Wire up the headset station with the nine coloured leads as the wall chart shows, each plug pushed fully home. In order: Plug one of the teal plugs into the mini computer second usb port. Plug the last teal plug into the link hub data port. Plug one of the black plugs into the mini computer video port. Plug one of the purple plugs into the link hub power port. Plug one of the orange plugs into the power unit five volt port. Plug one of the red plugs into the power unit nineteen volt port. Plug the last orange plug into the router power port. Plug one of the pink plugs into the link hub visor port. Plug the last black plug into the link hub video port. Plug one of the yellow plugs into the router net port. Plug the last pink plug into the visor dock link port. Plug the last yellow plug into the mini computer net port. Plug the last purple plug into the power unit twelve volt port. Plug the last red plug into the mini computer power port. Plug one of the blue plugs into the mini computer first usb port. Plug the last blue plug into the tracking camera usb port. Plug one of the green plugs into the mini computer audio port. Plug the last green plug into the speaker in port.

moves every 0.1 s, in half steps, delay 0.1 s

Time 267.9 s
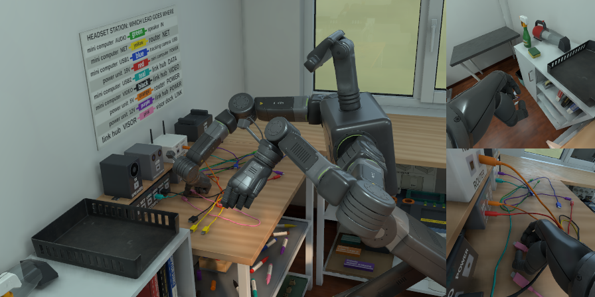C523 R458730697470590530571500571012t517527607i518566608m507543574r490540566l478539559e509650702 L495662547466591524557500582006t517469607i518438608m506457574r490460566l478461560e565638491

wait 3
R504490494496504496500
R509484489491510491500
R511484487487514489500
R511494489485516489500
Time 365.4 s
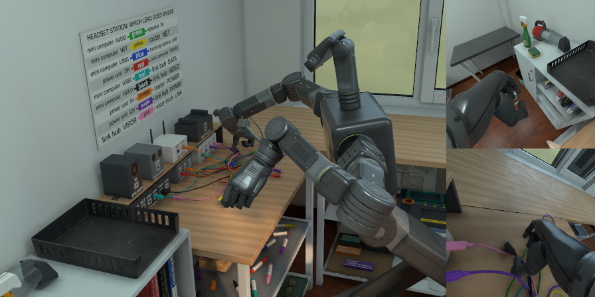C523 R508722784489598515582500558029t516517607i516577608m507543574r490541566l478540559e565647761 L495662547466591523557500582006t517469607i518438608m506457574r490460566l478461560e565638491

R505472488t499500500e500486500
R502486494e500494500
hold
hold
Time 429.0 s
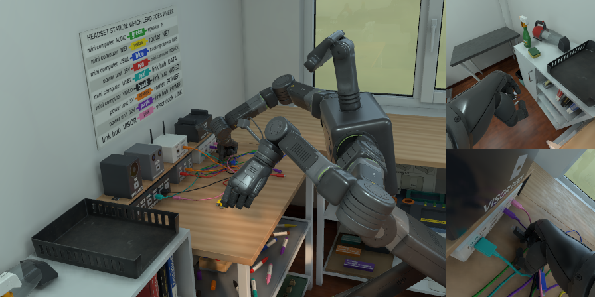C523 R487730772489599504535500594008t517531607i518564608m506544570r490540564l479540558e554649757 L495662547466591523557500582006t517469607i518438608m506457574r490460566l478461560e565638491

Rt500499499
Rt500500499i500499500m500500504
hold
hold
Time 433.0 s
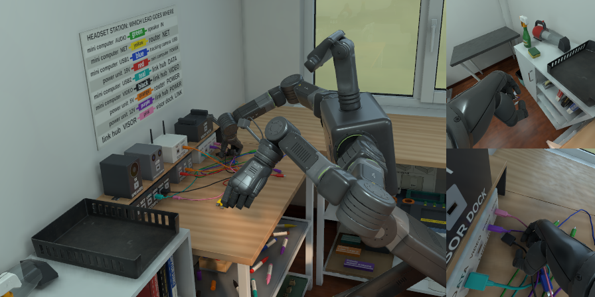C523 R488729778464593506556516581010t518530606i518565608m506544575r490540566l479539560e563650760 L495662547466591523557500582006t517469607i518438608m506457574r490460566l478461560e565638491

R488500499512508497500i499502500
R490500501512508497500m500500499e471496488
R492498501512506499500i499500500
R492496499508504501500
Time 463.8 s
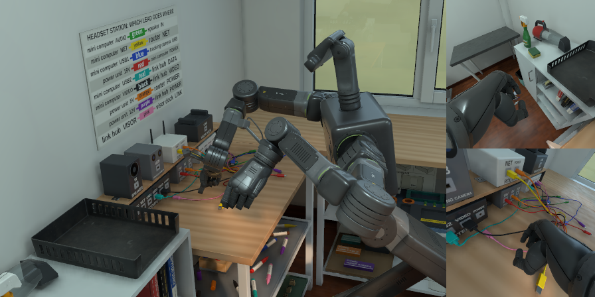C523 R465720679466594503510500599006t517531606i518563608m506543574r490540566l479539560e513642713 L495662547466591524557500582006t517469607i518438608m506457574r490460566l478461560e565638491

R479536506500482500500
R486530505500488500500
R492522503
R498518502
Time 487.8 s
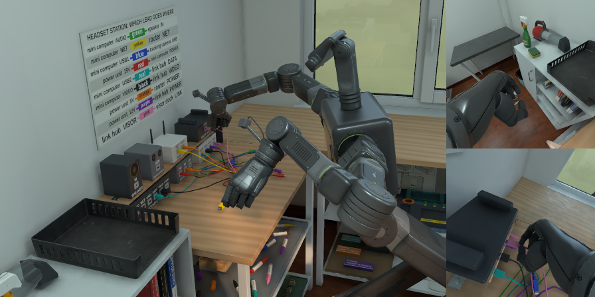C523 R478697779469594513543501590000t514541608i518555609m507545563r490543555l478542551e558638757 L496662547466591523557500582006t517469607i518438608m506457574r490460566l478461560e565638491

hold
R486492499502498504500
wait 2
R494494498500500502500
R502496498t509528474i508471474l500499500
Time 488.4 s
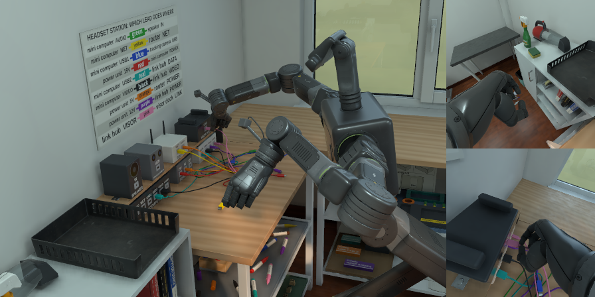C523 R477697779465592515543501590000t514542607i518556609m507545563r490543555l478542551e559639758 L496662547466591523557500582006t517469607i518438608m506457574r490460566l478461560e565638491

R504496498500500500500t507521483i506476481m500500503r500499502l501499501
Rt505506493i502492493m500499506r500498506l501498504
Rt504492499i500505498m499499510r500498509l502497506
R500494496t503490501i499508499l501498507
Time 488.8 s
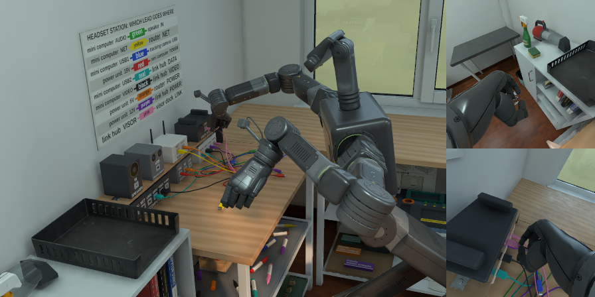C523 R477698779466593515543501590000t514541608i519555609m507544565r490542558l478541552e560639758 L495662547466591523557500582006t517469607i518438608m506457574r490460566l478461560e565638491

Rt503490501i499509500
Rt501494500i499505501m500500502r500500502
Rt500499499i500501500l500500501
R502498500i500499500m500500501l500500501
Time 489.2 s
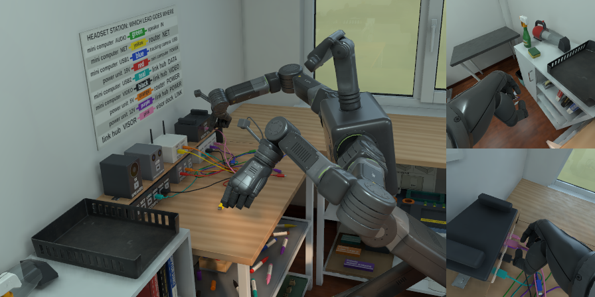C523 R477697779465592515543501590008t518530607i518563608m506543574r490541565l479539559e560639758 L495662547466591523557500582006t517469607i518438608m506457574r490460566l478461560e565638491

R506490498
R510480497
R521466492t500501500
R529462484t500500499
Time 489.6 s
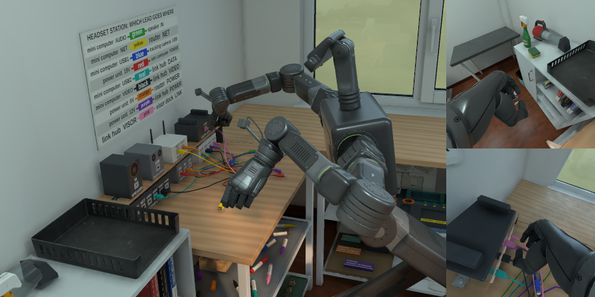C523 R479695778465592515543501590007t518531607i518563608m506543574r490541566l479539559e561638759 L495662547466591523557500582006t517469607i518438608m506457574r490460566l478461560e565638491

R537464467500496500500t500500499
R540474445498490498500t500499500
R534488420498478498500t500500501
R525498406498466496500e524502504
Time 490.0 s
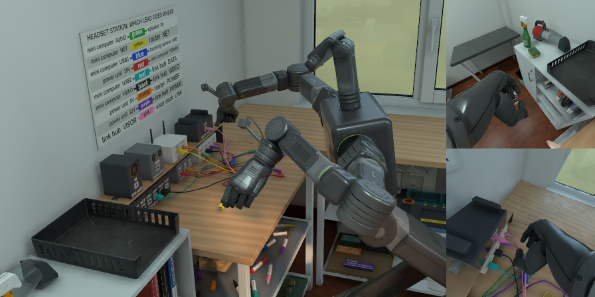C523 R486689768465593512537502593007t518531606i518563608m506543574r490541566l479539560e569639761 L495662547466591523557500582006t517469607i518438608m506457574r490460566l478461560e565638491

R517506405498460494500e516500503
R513508413498458494500e512500501
R508512420498460494500
R504512426498460494500
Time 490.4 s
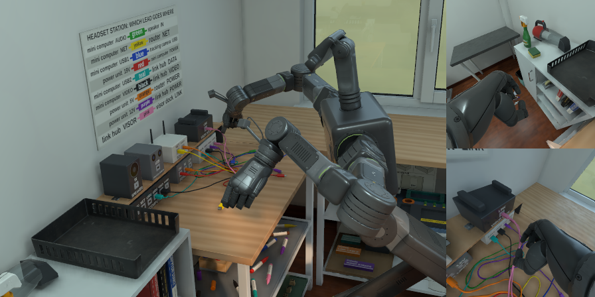C523 R489691750466594502510501600007t518531607i518563608m506543574r490541566l479539560e571639762 L495662547466591523557500582006t517469607i518438608m506457574r490460566l478461560e565638491

R501512428500458494500
R501512430500458494500
R501512432500458494500
R501512436500458494500
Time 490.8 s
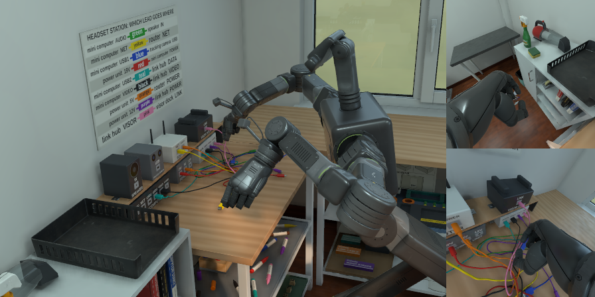C523 R490694736471595494481501598007t518531607i518563608m506543574r490541566l479539560e570640762 L495662547466591523557500582006t517469607i518438608m506457574r490460566l478461560e565638491

R499514436500458496500
R499514438500458496500
R497514436502458496500e484492493
R497514436502458494500e482488493
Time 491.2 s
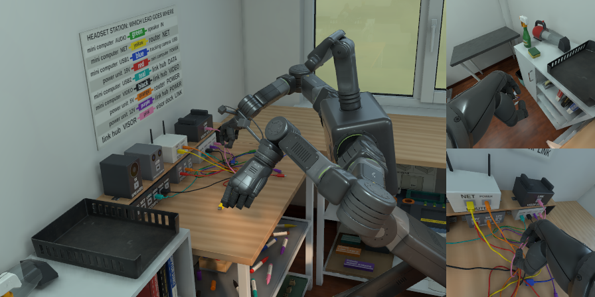C523 R490697723477596487454501589007t518531607i518563608m506543574r490541566l479539560e569639761 L495662547466591523557500582006t517469607i518438608m506457574r490460566l478461560e565638491

R497516436502460494500
R497518434502458496500
R495516431504460496500
R495518429504458496500
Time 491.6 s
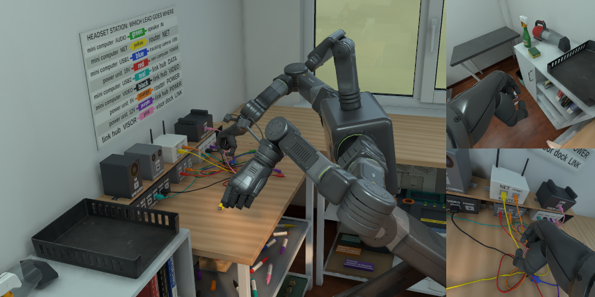C523 R489700709484597484431500572007t518531607i518563608m506543574r490541566l479539560e563638759 L495662547466591523557500582006t517469607i518438608m506457574r490460566l478461560e565638491

R496522425504458496500
R498526422502460498500e451490478
R499530412504460498500e438486471
R503534406504462498500e429490463
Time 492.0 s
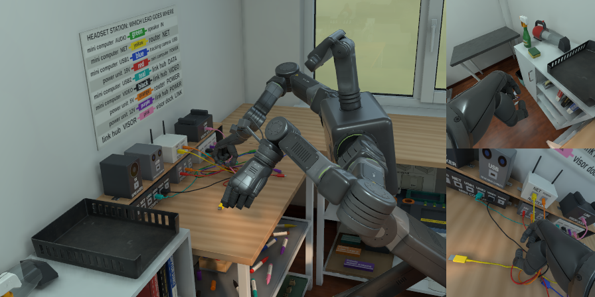C523 R489706694491598484414500551007t518531607i518563608m506543574r490541566l479539560e553636755 L495662547466591523557500582006t517469607i518438608m506457574r490460566l478461560e565638491

R505540406502470498500
R506540416500482500500
R509540436
R509536459500498500500
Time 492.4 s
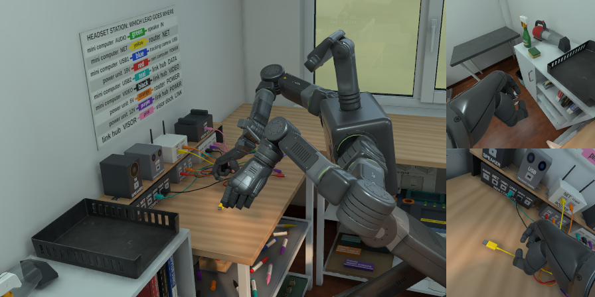C523 R490714677494599484407500537007t518531607i518563608m506543574r490541566l479539560e538637746 L495662547466591523557500582006t517469607i518438608m506457574r490460566l478461560e565638491

R505522480
R502508494
hold
hold
hold
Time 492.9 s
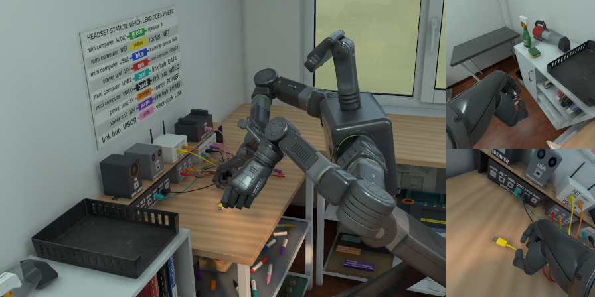C523 R491717674494599484407500537007t518531607i518563608m506543574r490541566l479539560e535639743 L495662547466591523557500582006t517469607i518438608m506457574r490460566l478461560e565638491

hold
R500500502
hold
hold
R502498502
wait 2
R493506485t499495500i499505500
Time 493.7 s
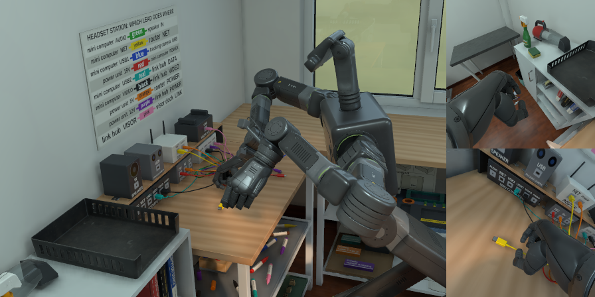C523 R491717674494599484407500537007t518531607i518563608m506543574r490541566l479539560e535639744 L495662547466591523557500582006t517469607i518438608m506457574r490460566l478461560e565638491

R484516469
R475530456500498500500
R475538454500496502500e452518450
R481538464e461518457
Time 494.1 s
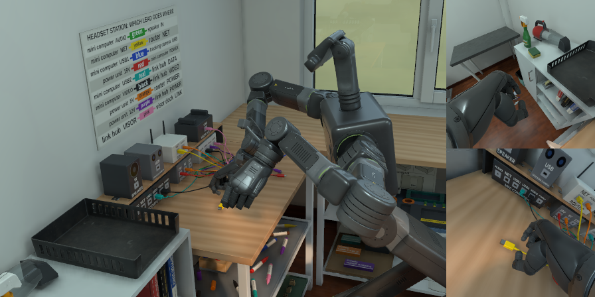C523 R486723667494599484407500536014t517527607i517568608m506543574r490541566l479539560e527642736 L495662547466591523557500582006t517469607i518438608m506457574r490460566l478461560e565638491

R490530479e476518472
R497522492500500500500e489518487
R500516498
R502512502
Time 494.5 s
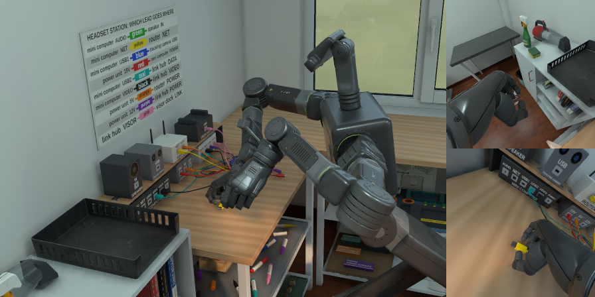C523 R485728664494599484406500535014t517527607i517568608m506543574r490541566l479539560e524645732 L495662547466591523557500582006t517469607i518438608m506457574r490460566l478461560e565638491

R502508502
hold
hold
Rt501503500i501497500
Rt501505500i501495500
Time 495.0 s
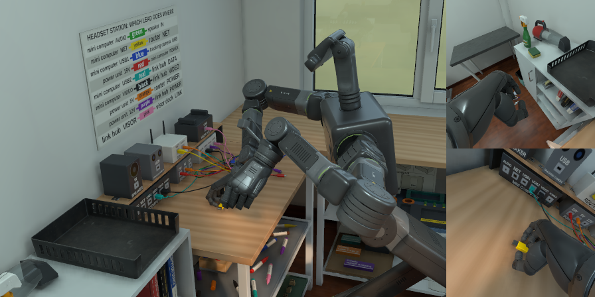C523 R485729664494599484406500535013t517527607i517567608m506543574r490541566l479539560e524646732 L495662547466591523557500582006t517469607i518438608m506457574r490460566l478461560e565638491

Ri501495500
Ri500495500
Ri500495500
Rt500501500i501495500
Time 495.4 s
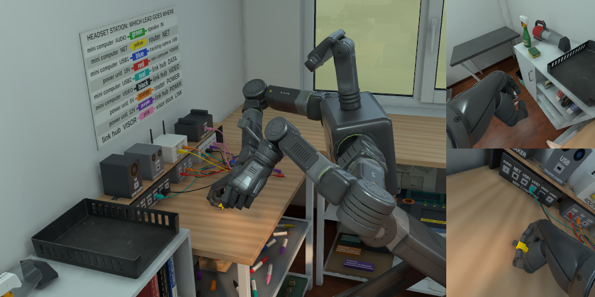C523 R485729664494599484406500535006t518532607i518561608m506543574r490541566l479539560e524646732 L495662547466591523557500582006t517469607i518438608m506457574r490460566l478461560e566638491

Rt500502500i501494500
Rt500501498i500497498
Rt501508495i501492495m500500498r500500498l500500498
Rt501514492i502488491m500500497r500500497l501500497
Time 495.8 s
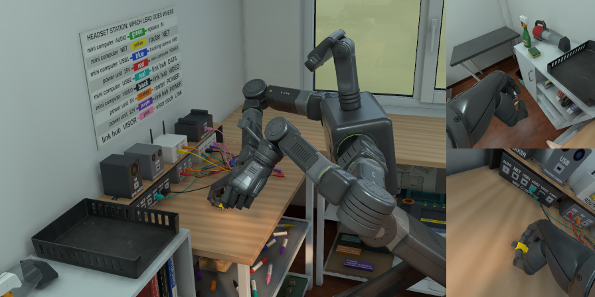C523 R485729664494599484406500535004t518532606i518559608m506543574r490541565l479539559e524646732 L495662547466591523557500582006t517469607i518438608m506457574r490460566l478461560e566638491

Rt502514493i503487492m500500497
Rt501516492i503485491m500500497r500500497l501501497
Rm500500497r500500497
Rm500500497l500500498
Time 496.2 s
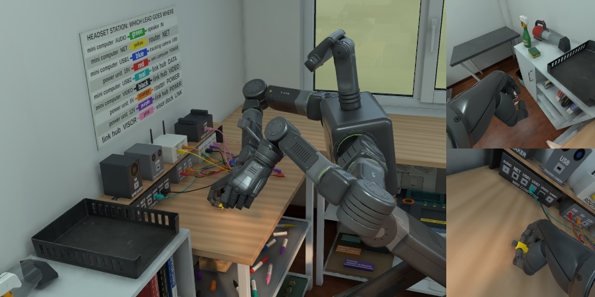C523 R485729664494599484406500535003t518533606i520559608m506544570r490541561l479540555e524646732 L495662547466591523557500582006t517469607i518438608m506457574r490460566l478461560e565638491

Ri502484491m500500497r500500497l500500498
hold
R502496502t503523486i504478484m500500497r500501497l500501498
R502494502t504529479i507473477m500500497
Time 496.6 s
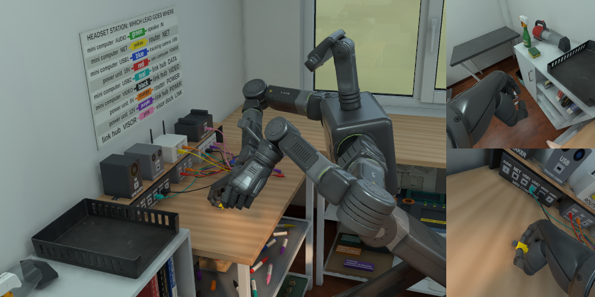C523 R485729664494599484406500535003t518533607i518559609m506544566r491541558l479540553e524646732 L495662547466591523557500582006t517469607i518438608m506457574r490460566l478461560e565638491

R498492504l500501498
R488494505t504530478i507472476m500501498r499501499
R485500507i507471476r499501499l500501499
R492506505
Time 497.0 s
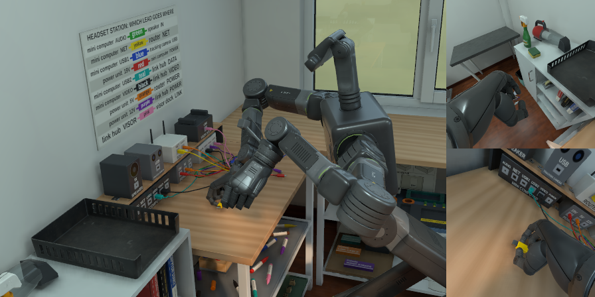C523 R483729665494599484406500535003t518534607i518560609m506544563r490542557l478541551e524645732 L495662547466591523557500582006t517469607i518438608m506457574r490460566l478461560e565638491

R500508504t501517491i503483490
Rt500499500i500499500m500499501r501499500l500499500
R502504502i500501500
Rt500498500i499502500
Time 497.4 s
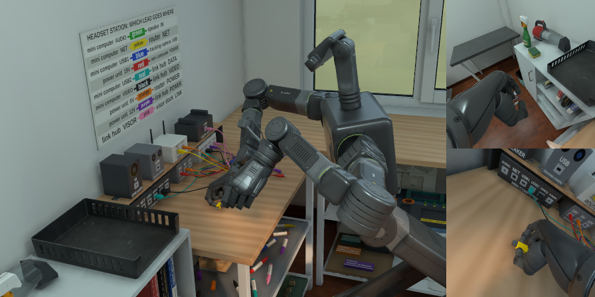C523 R483729665494599484406500535004t518533607i519560609m506544564r491541557l478541551e524646732 L495662547466591523557500582006t517469607i518438608m506457574r490460566l478461560e566638491

Rt500498500i499503500
Rt500497501i499503500
Rt499493501i499507499m500500504r500499502l501499502
Rt499495501m500500506r499499506l501499505
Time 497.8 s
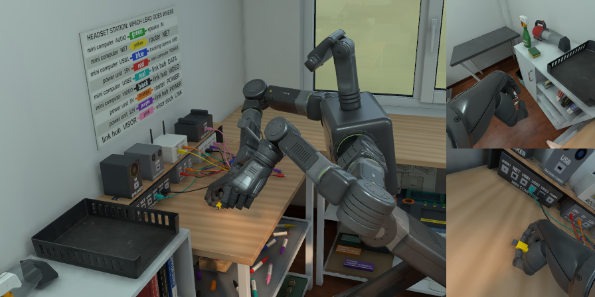C523 R483730665494599484406500535008t518530607i518563609m506544564r491541557l478540551e524646732 L495662547466591523557500582006t517469607i518438608m506457574r490460566l478461560e565638491

Rt499496500i500504499m500500506r499499505l500499504
Rt499498499i500500499m500500506
Ri500499500r500500502l500500502
Rt500500499m500500503r500500502
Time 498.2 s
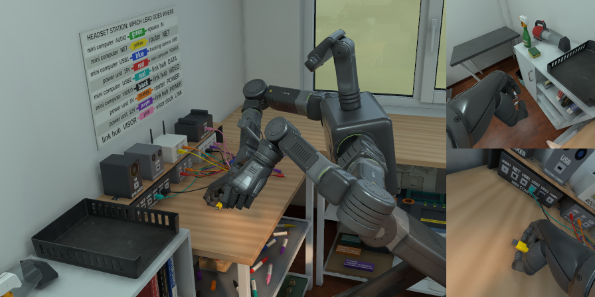C523 R483730665494599484406500535015t517526607i517568607m506543572r490540562l478539556e524646732 L495662547466591523557500582006t517469607i518438608m506457574r490460566l478461560e565638491

Rt500501500r500500502
Rr500500502l500500502
Rt500501500r500500502
hold
Rl501500501
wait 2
Rr500500501
hold
R504490506
R507482515
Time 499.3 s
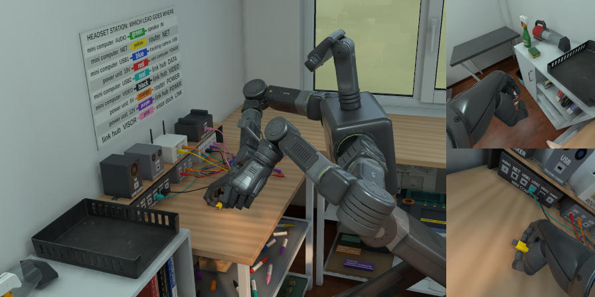C523 R483730665494599484406500535013t517527606i517567608m506543574r490540566l479539559e524646733 L495662547466591523557500582006t517469607i518438608m506457574r490460566l478461560e565638491

R508484521500502500500
R510492521
R509498519
R509498519t500502500i500497500
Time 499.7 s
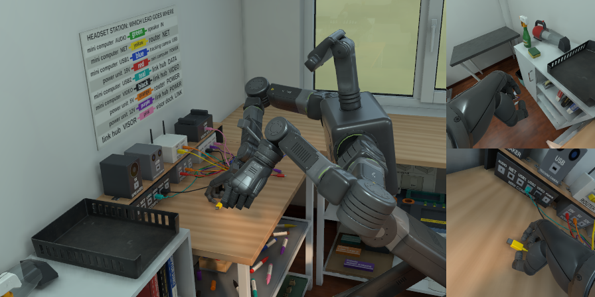C523 R484728669494599484407500536013t517527606i517567608m506543574r490540566l479539559e527645736 L495662547466591523557500582006t517469607i518438608m506457574r490460566l478461560e566638491

R507506513t501505500i501495500
R504514506i501495500
R500514500i500495500
R498504498t500502500i500497500
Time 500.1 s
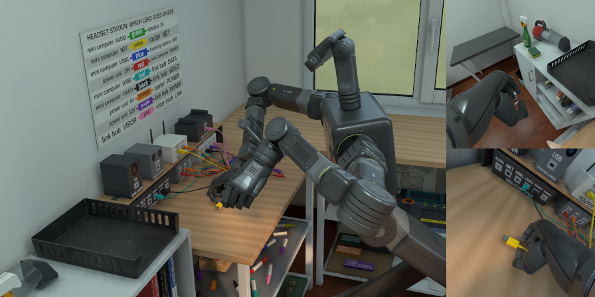C523 R485730671494599484407500536007t518531606i518563608m506543574r490540566l479539559e528646737 L495662547466591523557500582006t517469607i518438608m506457574r490460566l478461560e566638491

R500498498
Rt499502500
Rt500502499i501495498r500501499
Rt500499500i500498500
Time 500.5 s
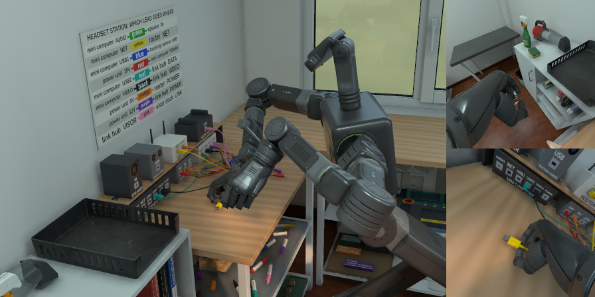C523 R484730670494599484407500536004t518533606i518561608m506543574r490540566l479539559e528646737 L495662547466591523557500582006t517469607i518438608m506457574r490460566l478461560e566638491

Rt500503500i500495500
Ri500496500
Rt500504500i501495500r500500501
Rt500503500i501495500
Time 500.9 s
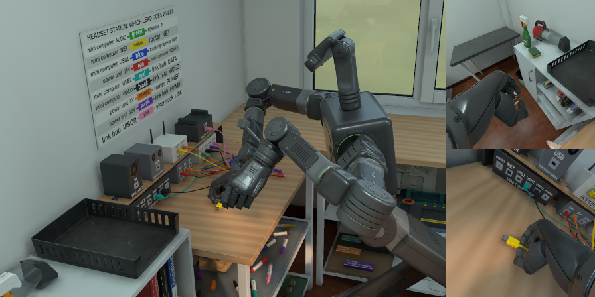C523 R485730670494599484407500536000t517536606i519556608m506543574r490541565l479539559e528646737 L495662547466591523557500582006t517469607i518438608m506457574r490460566l478461560e565638491

Rt500501500i500498500
Rt501508495i501492494m500500499r500500499l500500499
Rt503519488i504482487m500500497r500500497l500500497
Rt504526480i506476479
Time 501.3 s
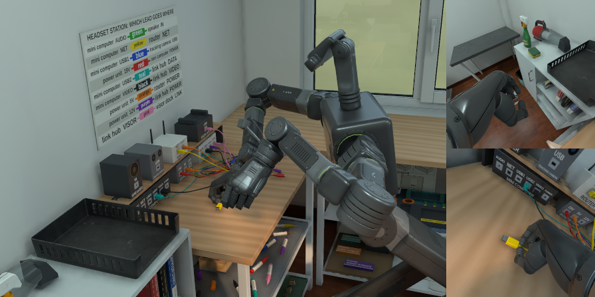C523 R485730670494599484407500536000t518537606i519553607m506543573r490540566l479539559e528646737 L495662547466591523557500582006t517469607i518438608m506457574r490460566l478461560e565638491

Rt504524483i506478482m500500497r500500497
Rt503520486i504481486m500500497r500500497l501501498
Rt502516490i503485490m500500497l501501498
Rt502513492i503487492m500500497r500500497l501501498
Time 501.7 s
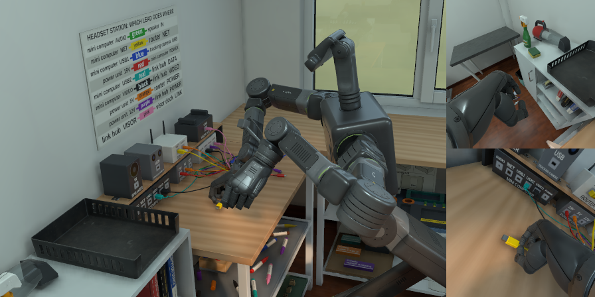C523 R485730670494599484407500536000t518538606i519552607m506543569r490540562l479540556e528646737 L495662547466591523557500582006t517469607i518438608m506457574r490460566l478461560e565638491

Rt502514492m500500497r500500497l500500498
R502496500
R502490500i503486491m500500497r500501497l500500498
R502480500
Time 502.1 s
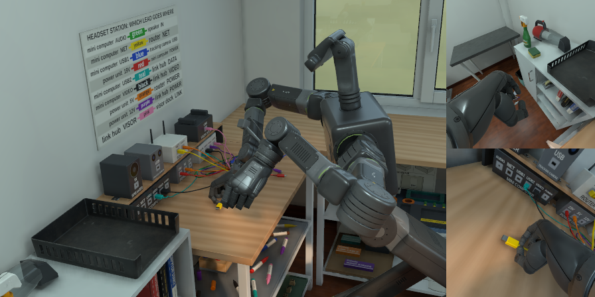C523 R485730670494599484407500536000t518538606i519552608m506543566r490540559l479540553e528646737 L495662547466591523557500582006t517469607i518438608m506457574r490460566l478461560e565638491

R500470502
R500466502500504500500m500501498r499501499l500501499
R496468502498510500500
R490472499498518502500
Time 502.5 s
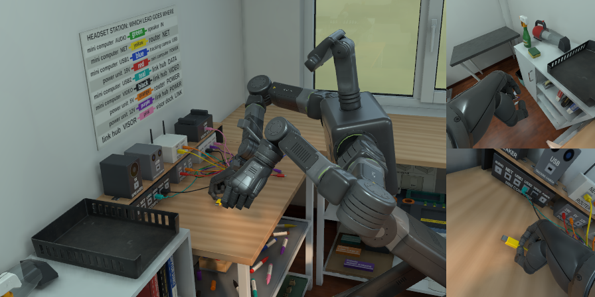C523 R484724670494599484407500538000t518538606i519552608m506544563r490542557l479541552e529643737 L495662547466591523557500582006t517469607i518438608m506457574r490460566l478461560e565638491

R482478499498524502500m500501500r500501499l500501499e483488481
R478482500498530502500e478492474
R476488500496534502500e478498474
R476490500496536504500
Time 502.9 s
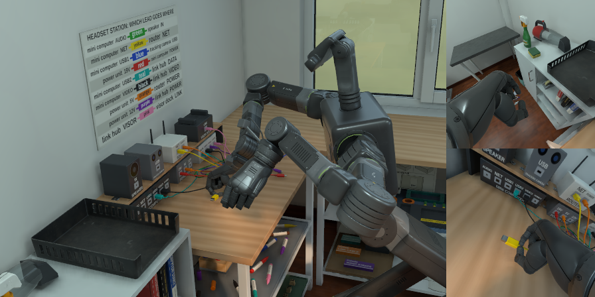C523 R480720670490598484415500553000t518538606i519552608m506545563r490542556l478542551e525641733 L495662547466591523557500582006t517469607i518438608m506457574r490460566l478461560e565638491

R474492500498532504500
R472496500498528502500
R470498500498522502500
R476498500498514502500
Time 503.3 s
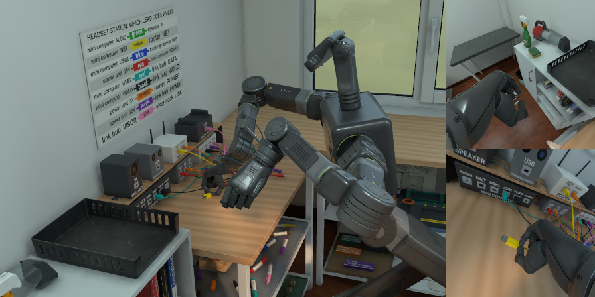C523 R475720670485598484429500570000t518538606i519552608m506545563r490543556l478542551e521643728 L495662547466591523557500582006t517469607i518438608m506457574r490460566l478461560e565638491

R486498503
hold
hold
hold
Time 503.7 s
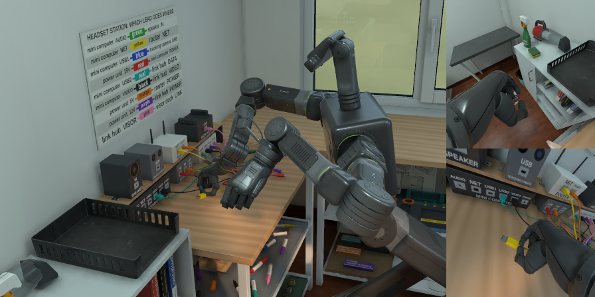C523 R472720670484597485432500573000t518538606i519552608m506545563r490543556l478542551e521643727 L495662547466591523557500582006t517469607i518438608m506457574r490460566l478461560e565638491

R502498500 B500500503
B500500514
B499500530
B499500547
